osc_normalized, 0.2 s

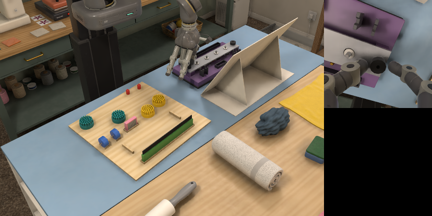R 492 188 945, 0 0 -100, 41 -91 0, 33, tips 0 -29 176, 30 120 161, 0 27 178, -30 125 157. Base. Camera 1562 -632 1808, -65 41 -64, 56 83 -4

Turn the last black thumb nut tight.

[-0.001, -0.002, -0.002, 0.000, 0.001, 0.573, 0.69, 0.000, 0.030, 0.000, 0.000, 0.006, -0.001, 0.000, -0.034, 0.001, 0.000, 0.000, 0.000, 0.000, 0.000, 0.000]
